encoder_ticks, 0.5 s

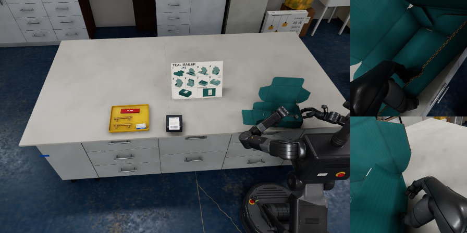R joints 55 59 -70 116 33 -38 112, 501 -140 58, 18 76 -63, 94 -33 -12, 41, tips 12 20 124, 24 76 126, 6 75 125, -10 40 66, -21 39 60. L joints 46 25 -51 111 34 -91 39, 454 63 18, -12 3 -99, -93 34 13, 42, tips 15 -13 125, 23 -69 124, 6 -73 123, -10 -41 64, -22 -39 59. Torso joints 274. Base. Camera -690 865 1466, 65 -2 -76, -3 -100 0
2668,2717,1248,3367,2427,1610,3321,41,12,20,124,24,76,126,6,75,125,-10,40,66,-21,39,60,2577,2336,1468,3307,2434,1013,2487,42,15,-13,125,23,-69,124,6,-73,123,-10,-41,64,-22,-39,59,274,0,0,2048

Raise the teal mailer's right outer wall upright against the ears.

2335,2660,1504,3359,1831,1811,3474,55,26,5,125,23,76,126,6,75,125,-10,40,66,-21,39,60,2571,2333,1459,3289,2438,1012,2482,45,15,-15,125,23,-73,125,6,-76,125,-10,-41,64,-21,-39,58,274,0,0,2048
